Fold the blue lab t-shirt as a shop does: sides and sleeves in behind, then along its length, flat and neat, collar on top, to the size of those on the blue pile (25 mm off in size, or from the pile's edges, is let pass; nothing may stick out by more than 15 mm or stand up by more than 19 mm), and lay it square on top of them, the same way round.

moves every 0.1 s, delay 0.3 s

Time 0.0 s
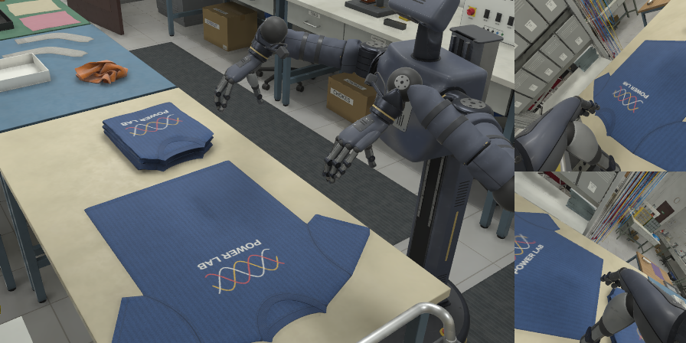C532 R491672611500600500407500464096t515488623i521606624m504606625r487607622l472604602e515655695 L555671523500600500593500536096t515512623i521394624m504394625r487393622l472396602e632659484

hold
B505500506
B518500520
B534501538
R496503495 L496503496 B546502551
L496503495 B550502555
L500501497 B546502550
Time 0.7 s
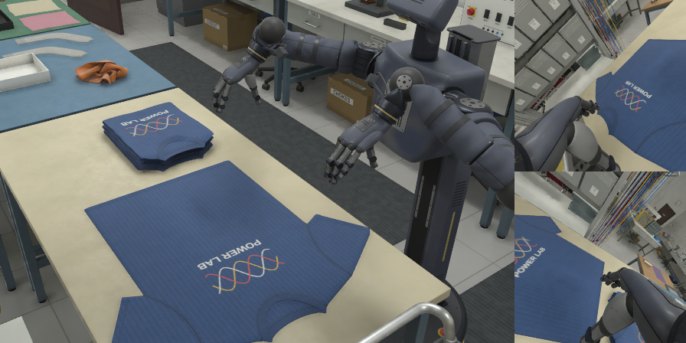C532 R489671605499600499408499460096t515488623i521606624m504606625r487607622l472604602e511655691 L556670520499600500592501540096t515512623i521394624m504394625r487393622l472396602e633659483

B535501539
B519501522
R503497505 L502498504
hold
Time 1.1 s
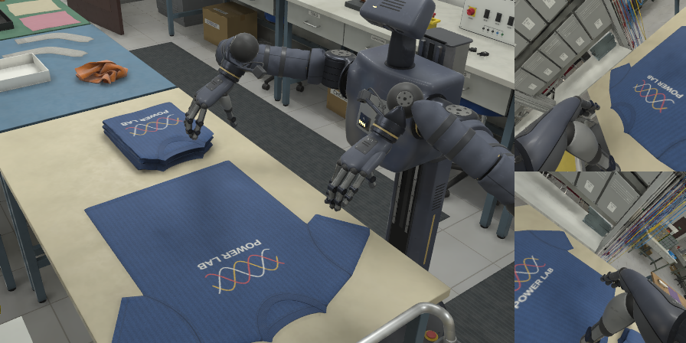C532 R474673572501600500415501447096t515488623i521606624m504606625r487607622l472604602e484655663 L553671498500600501585499553096t515512623i521394624m504394625r487393622l472396602e637659477

hold
hold
hold
hold
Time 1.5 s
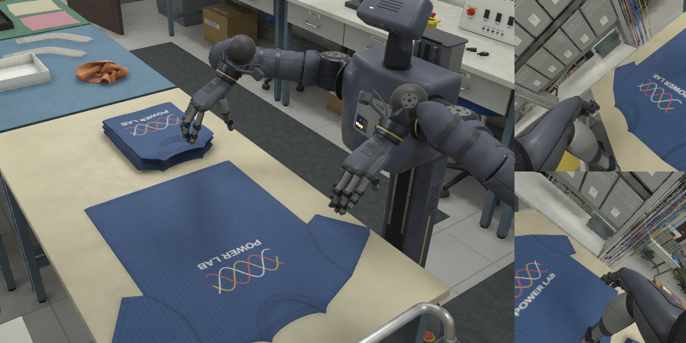C532 R473672569500600500417500445096t515488623i521606624m504606625r487607622l472604602e478655656 L554670497500600500583500555096t515512623i521394624m504394625r487393622l472396602e638659475

hold
R500500502t500501500i500499500m500499500r500499500 L500499501t500499500i500501500m500501500r500501500
R494501503t500509501i500491501m500491500r500491500l500493504 L495501498t500491501i500509501m500509500r500509500l500507504
R488502504t500511501i500487501m500488500r500488500l500491505 L489503495t500489501i500513501m500512500r500512500l500509505
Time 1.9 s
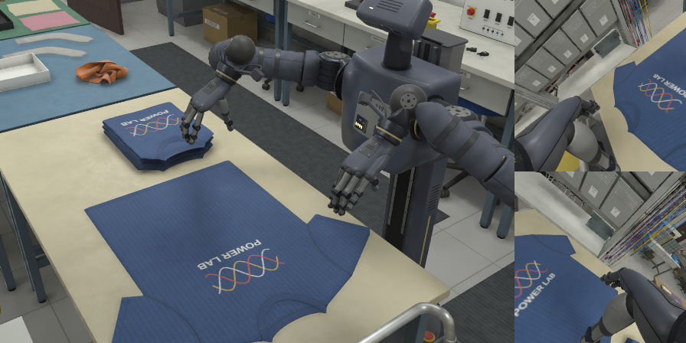C532 R473672569500600500417500445096t515488623i521606624m504606625r487607622l472604602e478655656 L554671497500600500583500555096t515512623i521394624m504394625r487393622l472396602e638659475

R481504507t500515501i500486501m500488500r500488500l500491504 L483505493t500485501i500514501m500512500r500512500l500509504
R475506511t500513500i500488500m500488500r500488500l501490504 L478507492t500487500i500512500m500512500r500512500l501510504
R468509515t500513500i500488500m500488500r500488500l501492503 L472510489t500487500i500512500m500512500r500512500l501508503
R463511516t500513500i500489500m500488500r500488500l500487502 L467512487t500487500i500511500m500512500r500512500l500513502
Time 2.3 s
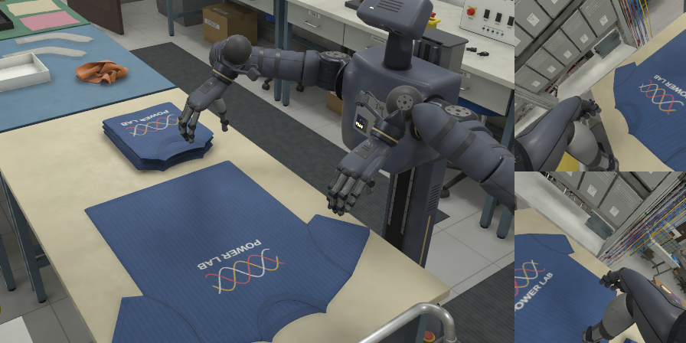C532 R470673570500600500417500445084t515497624i521595625m504597625r488597622l472597606e478656657 L551671495500600500583500555084t515503624i521405625m504403625r488403622l472403606e636659475

R460514516t500512500i500489500m500488500r500488500l500487501 L465515486t500488500i500511500m500512500r500512500l500513501
R461515516t500504500i500498500m500499500r500494500l500493499 L466516486t500496500i500502500m500501500r500506500l500507499
R463517516t501516497i500492498m500496499r500494500l500496499 L467518486t501484497i500508499m500504499r500506500l500504499
R464518515t500502500i500498500m500496500r500497500 L467519486t500498500i500502500m500504500
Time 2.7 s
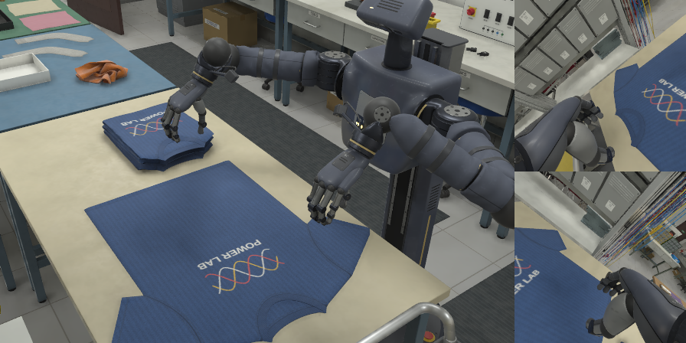C532 R455677577500600500417500445053t515513624i521580626m504582625r488582622l473584610e479660664 L538676490500600500583499555053t515487624i521420626m504418625r488417622l473416610e627661474

R464521515t501512498i500491499m500494499e502506510 L467521486t501488498i500509499m500506499e479505501
R464523514t499495501i500501501m500498500 L468523486t499505501i500499500m500502500
R465524513m500499500 L469525486m500501500
R467526512 L470527487
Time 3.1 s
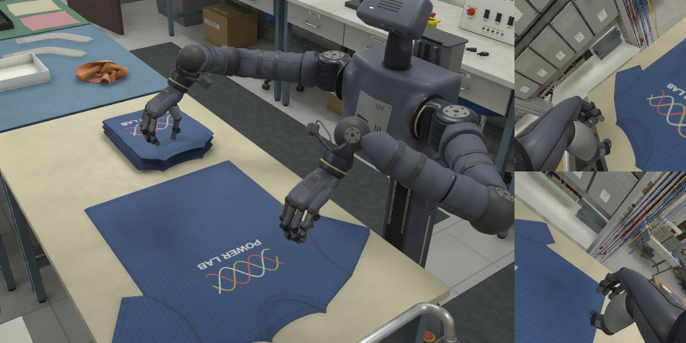C532 R439685583500600500417500445037t515523623i521574625m504576625r488575622l473577609e480664670 L524684484501600500583499555037t516477624i521426625m504424625r488425622l473423609e617664474

R469528511 L470528487
R471530511 L471531487
R473531509 L473532487
R474533507 L474533488
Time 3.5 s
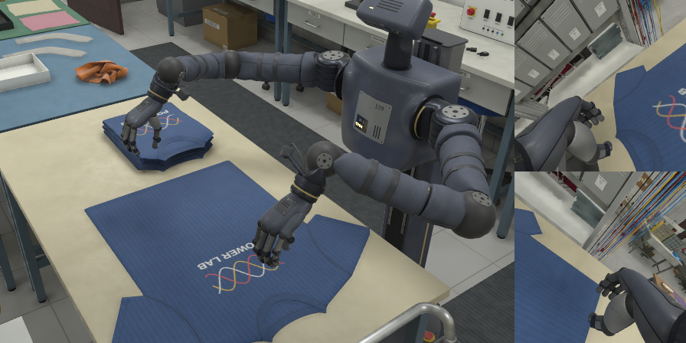C532 R424696589500600500417500445040t515520624i521574626m504575625r488575622l472577609e481667672 L510695479501600500583499555040t515480624i521426625m504425625r488425622l472423609e608668475

R477534506 L476535489
R479535505 L478536489e483512507
R482537503 L480537490e486511507
R486538502 L483538491
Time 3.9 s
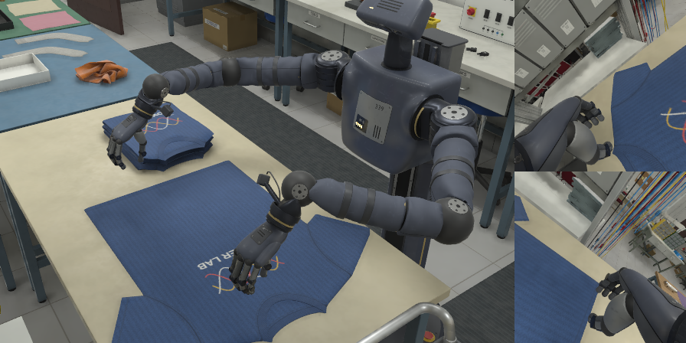C532 R413710593500600500417500445040t515520624i521574626m504575625r488575622l472577609e481673670 L498709473501600500583499555040t515480624i521426625m504426625r488425622l472423609e599674478

R490535501e500510492 L488535493
R492529501 L491529495
R495521500 L494521497
R498515500 L497515498
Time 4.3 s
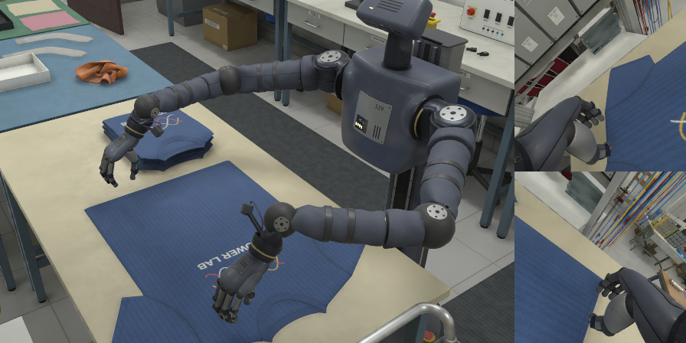C532 R405726594500600500417500445040t515520624i521574626m504575625r488575622l472577609e481679666 L490726469501600500583499555040t515480624i521426625m504426625r488425622l472423609e592679481

R499508500 L498508499
hold
hold
hold
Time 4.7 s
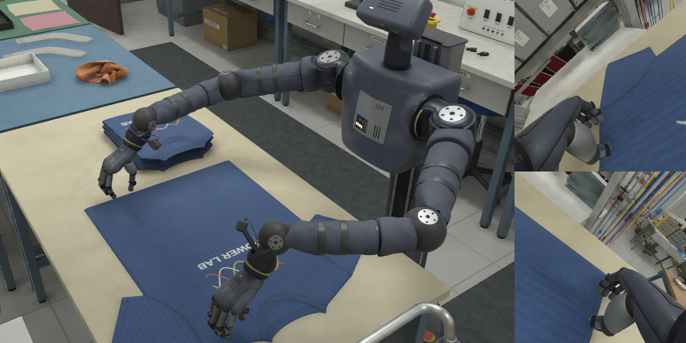C532 R403735594500600500417500445040t515520624i521574626m504575625r488575622l472577609e481682664 L487734468500600500583500555040t515480624i521426625m504426625r488425622l472423609e589684483

hold
R500502500 L500502500
R500505500 L500505500
R500508500 L500508500
R500509500 L500510499
R500509500 L500509499
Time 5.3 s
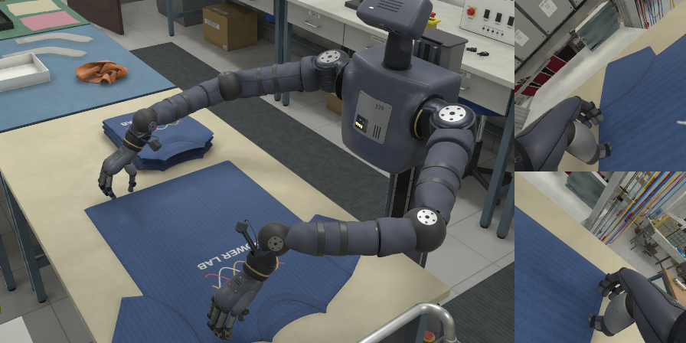C532 R403735594500600500417500445040t515520624i521574626m504575625r488575622l472577609e481682664 L487735468500600500583500555040t515480624i521426625m504426625r488425622l472423609e589684484

R500507500 L500506499
hold
hold
hold
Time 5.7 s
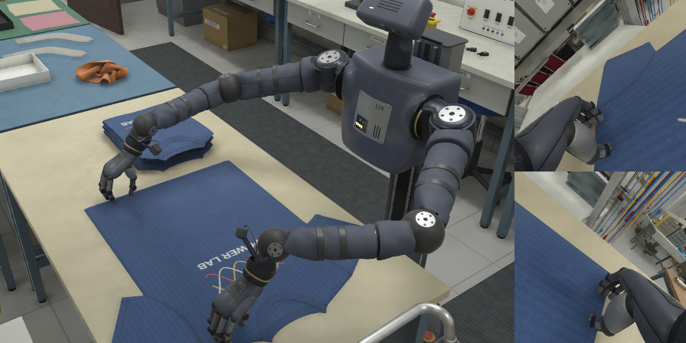C532 R403739594500600500417500445040t515520624i521574626m504575625r488575622l472577609e481684663 L487739467500600500583500555040t515480624i521426625m504426625r488425622l472423609e588686484

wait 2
R501501500 L500501500
L501502500
R500502500 L501502501
L500502500
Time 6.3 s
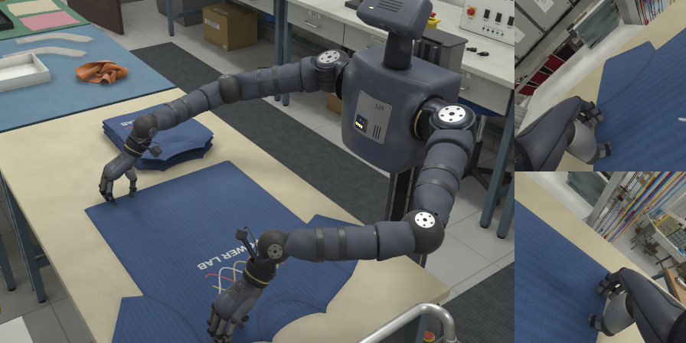C532 R403740594500600500417500445040t515520624i521574626m504575625r488575622l472577609e481684663 L487740467500600500583500555040t515480624i521426625m504426625r488425622l472423609e588686484

R500501500 L500503500
R500501500 L500504500
R500502500 L500504500
R500502500 L500504500
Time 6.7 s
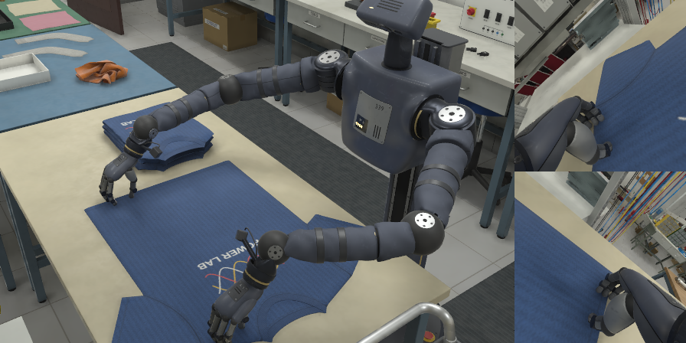C532 R403740594500600500417500445040t515520624i521574626m504575625r488575622l472577609e481685663 L487740467500600500583500555040t515480624i521426625m504426625r488425622l472423609e588687484

R500502500
hold
R500502499 L501505500
R500503500 Li500500501m500500501
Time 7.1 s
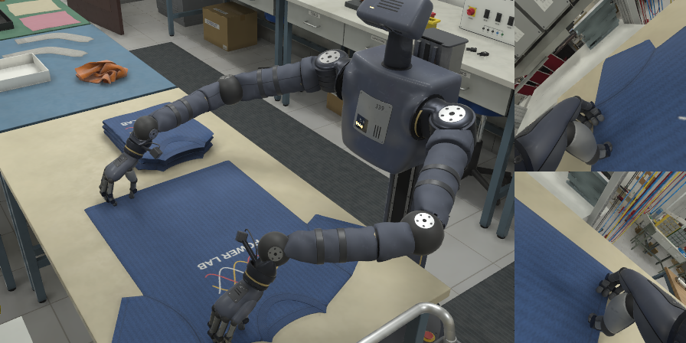C532 R403741594500600500417500445040t515520624i521574626m504575625r488575622l472577609e481685662 L487741467500600500583500555040t515481624i521426625m504426625r488425622l472423609e588687485

Lt501500501
L500505500
Rt501499501
Lt501501500
Lm500499500
Rt501499500m500500501
hold
R500504499 L500504501i501499499
hold
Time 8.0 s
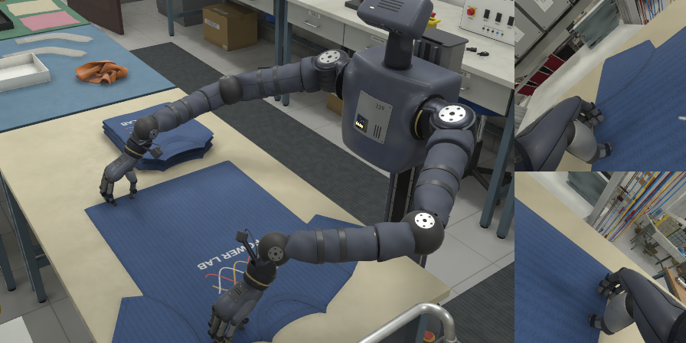C532 R403741594500600500417500445040t515520625i521574626m504574626r488575622l472577609e481685662 L487741467500600500583500555040t515481624i521426626m504426625r488425622l472423609e588687485

R500504500t501499500i500500499 L500504500
Lm499499500
L500505500
hold
Ri500500501 Li499500501
hold
Rm500500499 Lm500499500
Rt500499500
Lm501500500
Ri500499500r500499500l500499500 Lt501500500i500501500r500501500l500501500
Rt500504500i500495500m500496501r500495500l500494500 Lt500495500i500506500m500505500r500505500l500506500
hold
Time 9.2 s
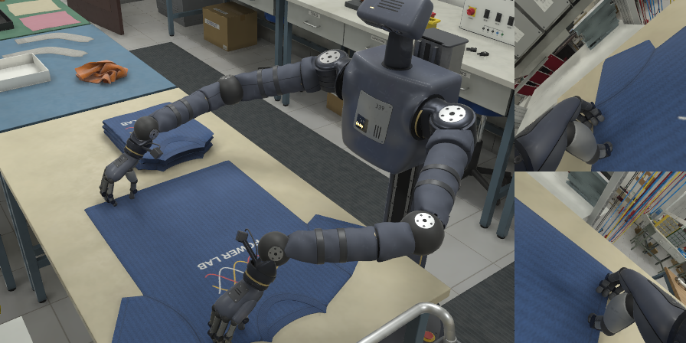C532 R403741594500600500417500445040t515519624i521574626m504574625r488575622l472577609e481685662 L487741467500600500583500555040t515481624i521426626m504425625r488425622l472423609e588687485

Rt500505500i500494500m500496500r500495500l500494500 Li500506500m500505500r500505500l500506500
Rt500504500i500494500m500495500r500495500l500495500 Lt500495500i500506500m500505500r500505500l500505500
Rt500504500i500494500m500495500r500495500l500495500 Lt500495500i500506500m500505500r500505500l500505500
Rt500505500i500494500m500495500r500495500l500495500 Lt500495500i500507500m500505500r500505500l500505500
Rt500505500i500494500m500495500r500495500l500495500 L500505500t500494499i500507499m500505500r500505500l500505500
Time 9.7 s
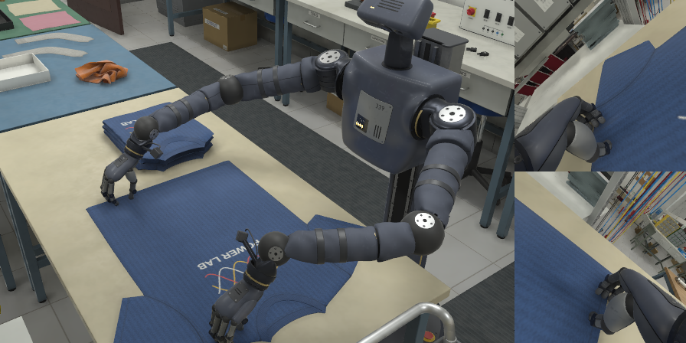C532 R403741594500600500417500445032t515523624i521569626m504570625r488569622l472571609e481685662 L487741467499600500583500555032t515478625i521431626m504430625r488431622l472429609e588687485

Rt500505500i500494500m500495500r500495500l500495500 Lt500494499i500507499m500505500r500505500l500505500
Rt500505500i500494500m500495500r500495500l500495500 Li500506500m500505500r500505500l500505500
Rt500506500i500493500m500495500r500494500l500495500 Lt500496500i500505500m500505500r500505500l500505500
Rt500506500i500493500m500495500r500494500l500495500 L500505500t500497500i500505500m500505500r500505500l500505500
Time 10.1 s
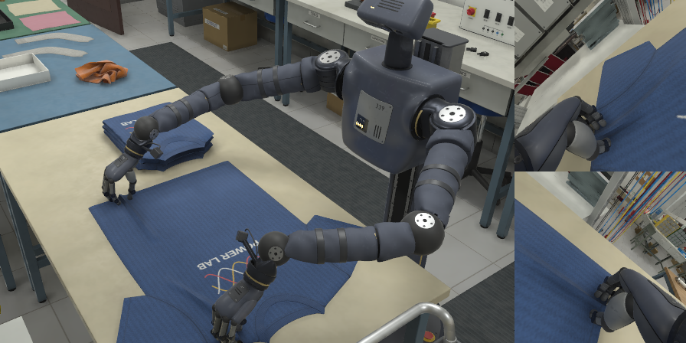C532 R404741594500600500417500445022t515527625i521562626m504564625r488563622l472564609e481685662 L487741467500600500583500555020t515473624i521439625m504437625r488437622l472436609e588687485

Rt500506499i500493499m500495500r500494500l500495500 Lt500496500i500506500m500505500r500505500l500505500
Rt500506500i500492499m500495500r500494500l500495500 Lt500495500i500505500m500505500r500505500l500505500
Rt500506500i500493499m500495500r500494500l500495500 Li500506499m500505500r500505500l500505500
Rt500506500i500494499m500495500r500494500l501495500 Lt500494500i500506498m500505500r500506500l501505500
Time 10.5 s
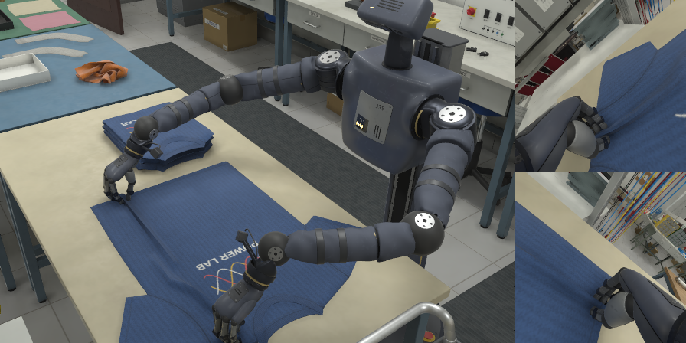C532 R404741594500600500417500445010t515532625i521555626m504557625r488556622l472558609e481685662 L487741467499600500583501555010t515469624i521445626m504443625r488443622l472442609e588687485

Rt500508499m500495500l501495500 Lt500494500m500505500r500506500l501505500
Rt500504499i500498499m500495500r500497499 L500506500t500498500m500506500
Rt500507498i499497499m500499499 Lt501488496i499505498m501503498
Rt502524491i498488495m500496497 Lt503472489i498514495m501507496
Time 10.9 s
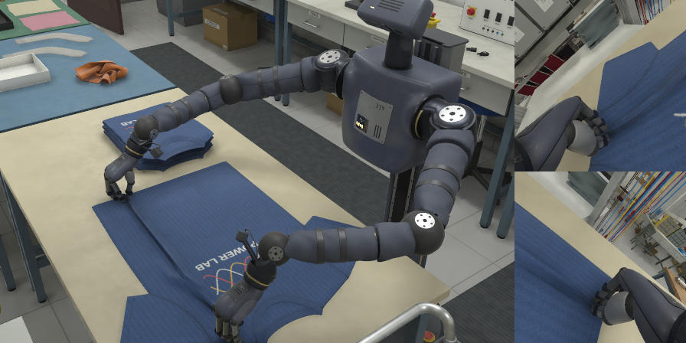C532 R404741594500600500417500445002t515534626i521550626m504552625r487549622l472552609e481685662 L487741468499600500583500555003t515467625i521450625m504448626r488449622l472448609e588687485

Rt504538482i497480491m501492495 Lt505458479i497521490m501510494
R499504500t506545475i497475487m501489494 L500505499t506457476i498524488m501511493
Lm501511494
Lt506457476i497525487m503511494
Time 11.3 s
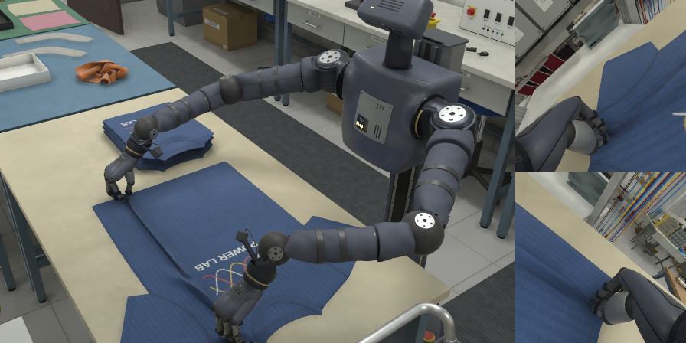C532 R404741594500600500417500445000t515536625i521551626m504550625r488547621l473549609e481685662 L487741468500600500583500555000t514465625i519450625m504451625r488453622l473451609e588687485

R499504500
Rt506544475i496474487m501489494
L500506500
hold
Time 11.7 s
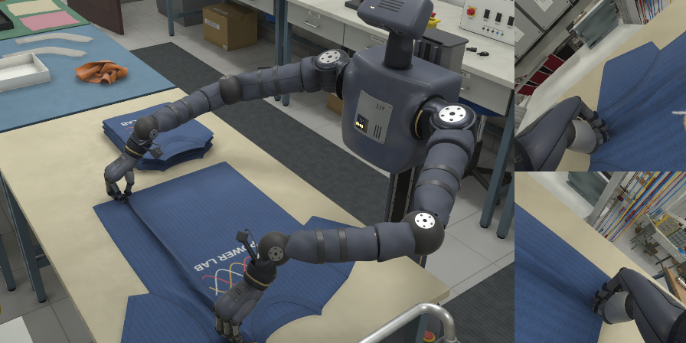C532 R404741594500600500417500445000t515537625i522551626m504550625r488547621l473549609e481685662 L487741467500600500583500555000t516464625i522450626m505452625r488453622l473451609e588687485

Rt507544475m502488494
R499505500t507544475
hold
hold
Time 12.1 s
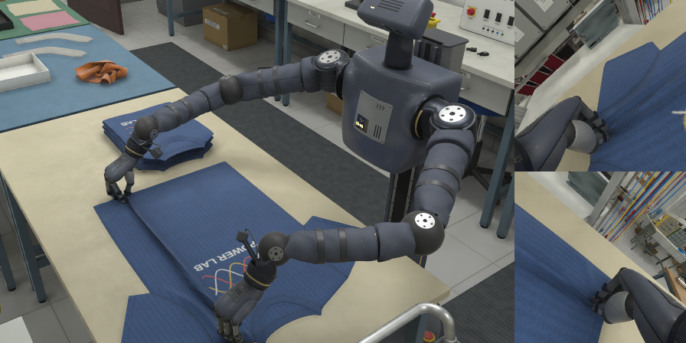C532 R404741594500600500417500445000t514538625i522551626m503550625r487547621l473549609e481685662 L487741467499600500583500555000t516464625i522449626m502453624r488453622l473451609e588687485

R499504500
hold
hold
R499505500 L500505500
hold
hold
R499504500
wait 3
R499499500e500496500 L500501500e500497500
R499492500e500489500 L500493500e500489500
R500482500e500482501 L500483499e500483500
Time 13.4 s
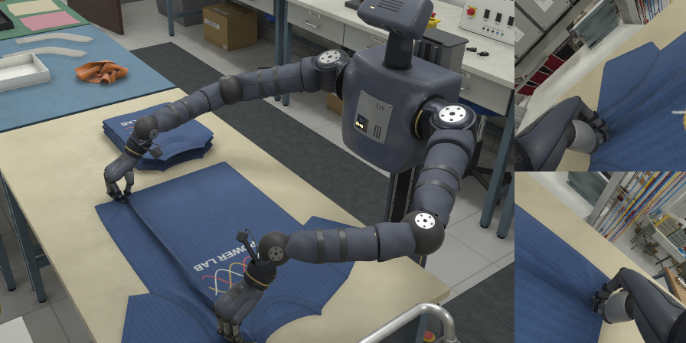C532 R403741594500600500417500445000t515538625i522550626m507550625r488547621l473549609e481685662 L487741468500600500583500555000t516464625i522449626m502453624r488453622l473451609e588687485

R501474500e500478501 L500474500e500478500
R501473501e500477501 L501474501e500477500
R500477501e500478500 L500476500e500477500
R499479500e500479500 L500479499e500479500
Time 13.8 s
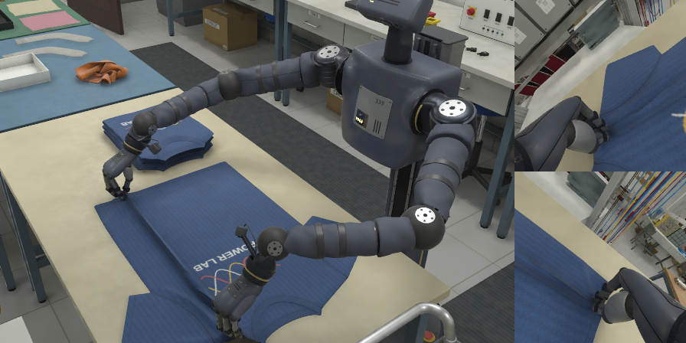C532 R403736594500600500417500445000t515538625i522550626m507550626r488547621l473549609e481681663 L487736467500600500583500555000t517463625i522449626m503454624r488453622l473451609e588683485

R499481499e500480500 L500481499e500480500
R500481500e500481500 L500482500e500481500
R501481500e500481500 L500481500e500481500
R501482500e500482500 L500482500e500482500
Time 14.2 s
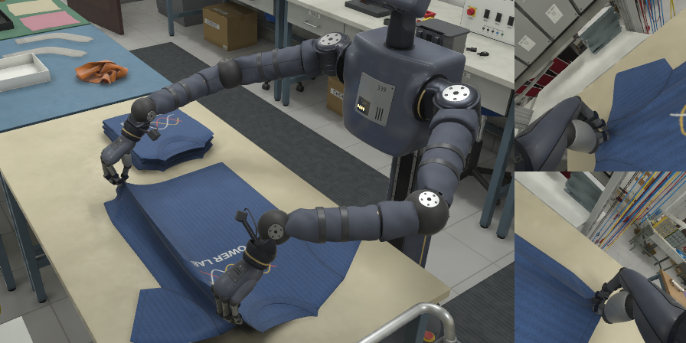C532 R403725594500600500417500445000t515538625i522550626m507550626r488547621l473549609e481671663 L487726467500600500583500555000t517463625i522449626m503454624r488453622l473451609e588673485

R500487500e501484499 L500487500e500484501
Re501490499 L500494500e500490502
R500499500
hold
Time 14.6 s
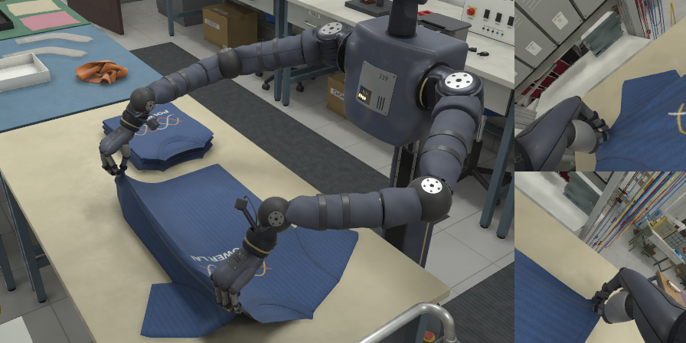C532 R403718594500600500417500445000t515538625i522550626m507550626r488547621l473549609e481663663 L487718467500600500583500555000t517463625i522449626m503454624r488453622l473451609e588665485

hold
hold
L501499500
hold
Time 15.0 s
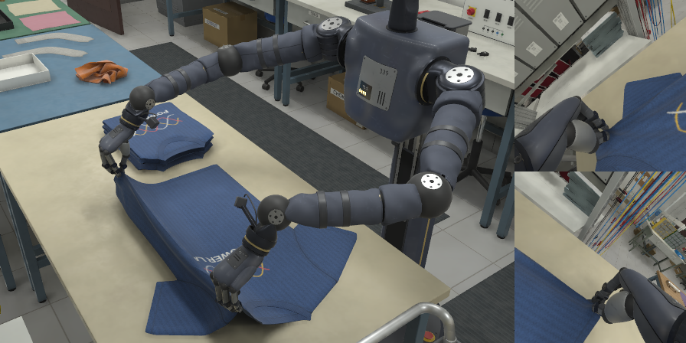C532 R403717594500600500417500445000t515538625i522550626m507550626r488547621l473549609e482660662 L487718467500600500583500555000t517463625i522449626m503454624r488453622l473451609e588663485

hold
hold
hold
hold
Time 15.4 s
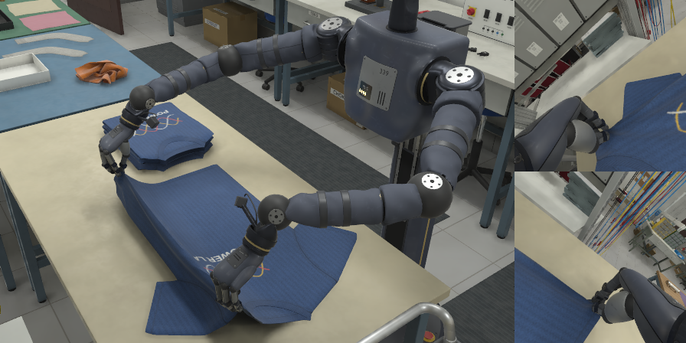C532 R403717594500600500417500445000t515538625i522550626m507550626r488547621l473549609e481660662 L487717467500600500583500555000t517463625i522449626m503454624r488453622l473451609e588663485

hold
hold
hold
hold
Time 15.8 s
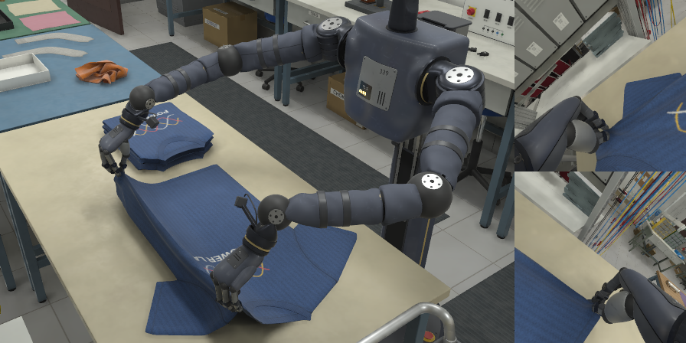C532 R403717594500600500417500445000t515538625i522550626m507551626r488547621l473549609e481660662 L487718467500600500583500555000t517463625i522449626m503454624r488453622l473451609e588663485

R500496500e500496500 L500496500e500496500
R500489500e500489500 L500489500e500489500
R500481501e500482501 L500481500e500482500
R501475501e500478501 L501475500e501478499
R501473500e500477501 L501473500e501477499
R500475500e500478500 L501475500e501478499
R500479500e500480500 L500480500e500480500
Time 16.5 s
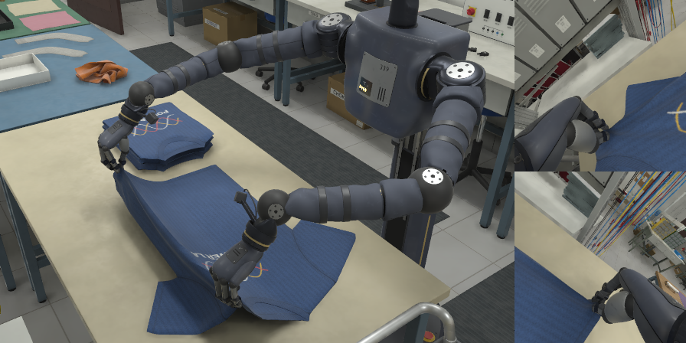C532 R403713594500600500417500445000t515538625i522550626m507551626r488547621l473549609e481656662 L487713467500600500583500555000t517463625i522449626m503454624r488453622l473451609e588659485

R500482500e500481500 L500482500e500481500
R500482500e500481500 L500482500e500481500
R500481500e500481500 L500481500e500481500
R500481500e500482500 L501482500e500482500
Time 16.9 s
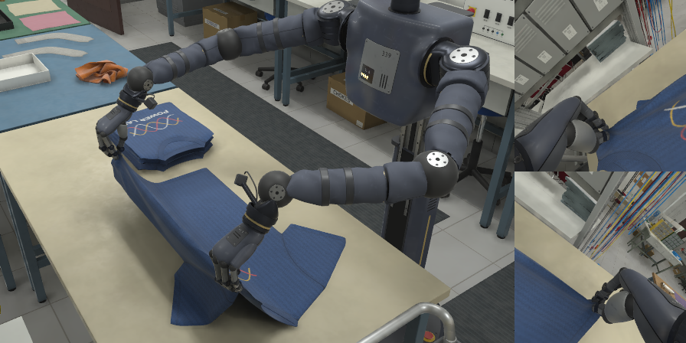C532 R403702594500600500417500445000t515538625i522550626m507551626r488547621l473549609e481647663 L487702467500600500583500555000t517463625i522449626m503454624r488453622l473451609e589649485

R500485500e501484500 L501485500e500484501
R500491500e501487499 L500491500e500487501
hold
hold
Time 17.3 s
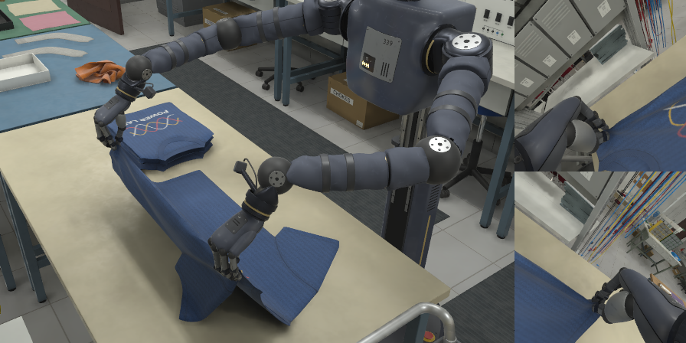C532 R403694594500600500417500445000t515538625i522550626m507551626r488547621l473549609e481639663 L487695467500600500583500555000t517463625i522449626m503454624r488453622l473451609e588641485

L500500500
hold
hold
hold
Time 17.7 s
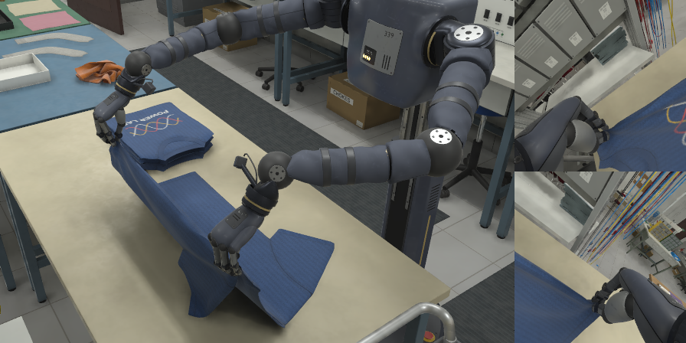C532 R403692594500600500417500445000t515538625i522550626m507551626r488547621l473549609e481635662 L487693467500600500583500555000t517463625i522449626m503454624r488453622l473451609e588638485

R500495500499500501500 L500495500499500501500
R499490500499500502500 L499490499498500502500
R498484499498500503500 L498484498498500503500
R497480498497500504500 L498479497497500504500
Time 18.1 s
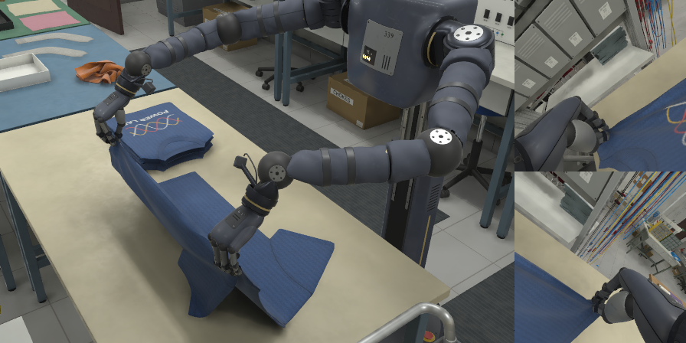C532 R403692594500600500417500445000t515538625i522550626m507551626r488547621l473549609e481635662 L487692467500600500583500555000t517463625i522449626m503454624r488453622l473451609e588638485

R496474497496500505500 L497474497497500505500
R495470497496500506500 L496470497496500506500
R495468497496500507500 L495468496496500507500
R495469497496500507500 L495468496496500507500
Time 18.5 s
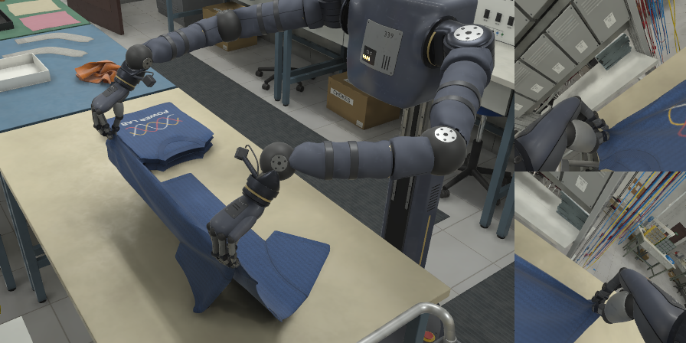C532 R402685593495600496417494445000t515538625i522550626m507551626r488547621l473549609e481634665 L486685466495600496583506555000t517463625i522449626m503454624r488453622l473451609e590636484

R495469497496500506500 L495468496496500506500
R494469497495500506500 L494468496495500506500e502488497
R494469496495500506500 L494469495495500506500
R494469496496500507500 L495469496496500507500
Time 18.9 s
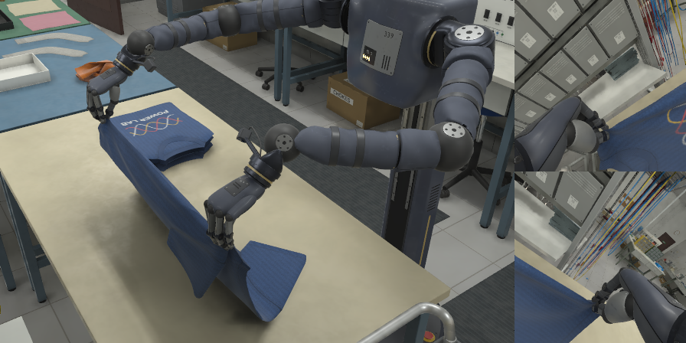C532 R399672592485598490418482446000t515538625i522550626m507551626r488547621l473549609e481631668 L483672465485598490582518554000t517462625i522448626m503454624r488453622l473451609e592633482

R494469496496500507500 L495469496496500507500
R494469496495500507500 L495469496496500506500
R494469496495500507500e499491502 L494468496495500507500
R494469497495500507500 L493469496495500507500
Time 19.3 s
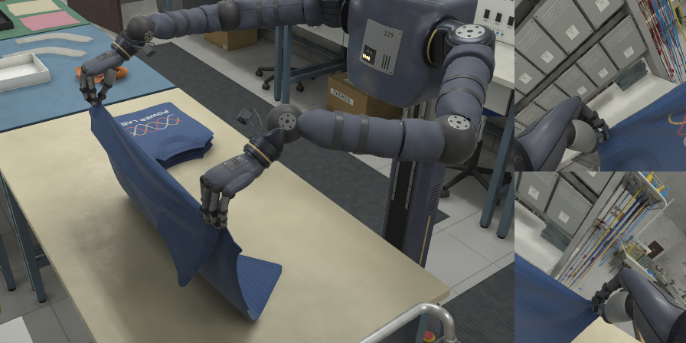C532 R396658590476596484420471447000t515538625i522550626m507551626r488547621l473549609e481628669 L480658463476596484580529553000t517462624i522448626m503454624r488453622l473451609e592629481

R494469497495500507500 L494470496495500507500
R494469496495500507500 L494469496495500507500
R494469495496500507500 L494469495495500508500i496527486e499491499
R494469495496500507500 L494470495495500508500e499490499
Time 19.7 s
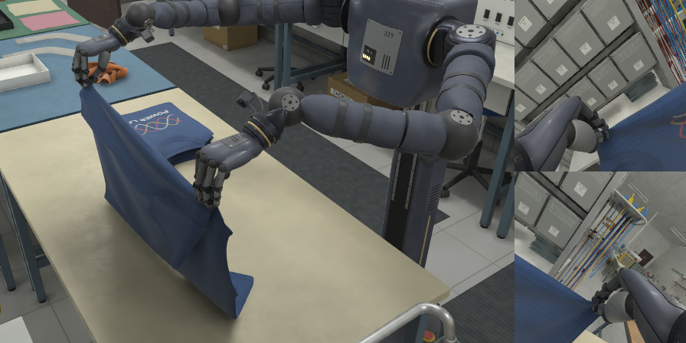C532 R393645588466591477424459450000t515538625i522550626m507551626r488547621l473549609e481625670 L477645460466591478576541550000t517462624i522448626m503454624r488453622l473451609e592626480

R494469495495500507500 L494470495495500507500
R493470496495500507500 L493469495495500507500
R492470496495500508500 L493469496495500507500
R493470495495500508500 L493471496496500507500
